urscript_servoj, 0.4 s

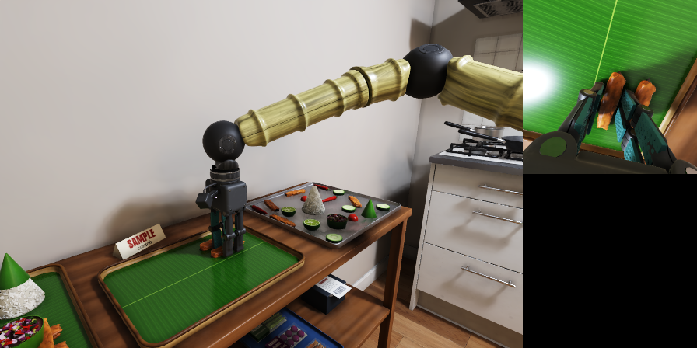R joints 115 25 55 84 -64 -71 -27, 857 -106 875, 1 -1 -100, 96 -28 1, 30. Torso joints 519. Camera 490 369 1195, 49 -83 -26, -86 -50 0
servoj([2.0017, 0.4411, 0.9604, 1.4577, -1.1213, -1.2358, -0.4663])
rq_move(187)
set_torso([0.519])

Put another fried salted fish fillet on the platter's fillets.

servoj([2.0496, 0.4662, 0.9783, 1.4671, -1.0998, -1.2867, -0.4851])
